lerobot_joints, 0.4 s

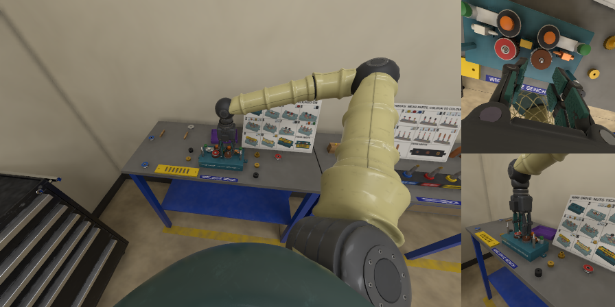R joints 123 65 45 118 -85 -72 -92, 625 -382 122, -1 -1 -100, -67 -74 1, 43. Torso joints 702. Base. Head -35 45. Camera 117 -48 702, 58 -40 -71, -57 -82 0
{"j1.pos": 122.9, "j2.pos": 65.2, "j3.pos": 44.6, "j4.pos": 117.7, "j5.pos": -84.7, "j6.pos": -71.6, "j7.pos": -91.6, "grip.pos": 39, "t1.pos": 701.6, "forward.pos": 0.0, "left.pos": 0.0, "turn_left.pos": 0.0, "pan.pos": -35.0, "tilt.pos": 45.0}

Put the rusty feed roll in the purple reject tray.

{"j1.pos": 122.7, "j2.pos": 65.5, "j3.pos": 44.4, "j4.pos": 117.8, "j5.pos": -85.0, "j6.pos": -70.8, "j7.pos": -91.8, "grip.pos": 39, "t1.pos": 701.6, "forward.pos": 0.1, "left.pos": 0.0, "turn_left.pos": 0.0, "pan.pos": -35.0, "tilt.pos": 45.0}
